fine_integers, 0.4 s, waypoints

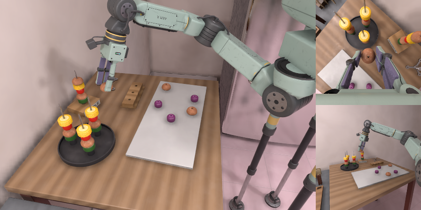R 795 -170 204, 34 13 -93, 34 -94 -1, 40. Base. Camera 730 498 613, -13 -77 -62, -98 18 -2
79531,-17001,20415,-29733,-5127,-5622,3989,0,0,0

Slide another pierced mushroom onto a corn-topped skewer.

85590,-13127,22474,-29780,-5112,-5718,3881,5,0,0
